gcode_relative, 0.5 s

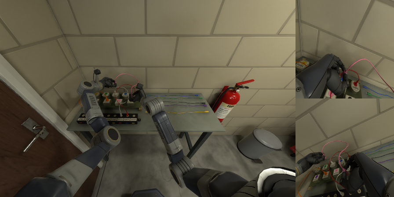R 603 59 219, 36 80 -49, 90 -43 -3, 1, tips 18 34 106, 19 57 108, 6 44 65, -10 42 57, -22 41 52. L 761 174 222, 37 -76 -53, -91 -41 -4, 1, tips 17 -35 106, 19 -57 108, 7 -44 65, -10 -41 58, -22 -42 53. Base. Camera 119 -8 626, 75 -6 -66, -8 -100 0

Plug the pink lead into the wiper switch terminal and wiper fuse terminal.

T1 G91 G1 X-0.5 Y2.9 Z0.1 A-0.2 B0.0 C0.0 S0.0
T2 G91 G1 X-0.5 Y2.9 Z-0.1 A0.0 B0.0 C0.0 S0.0
M100 (base) 0.2 -0.6 0.0
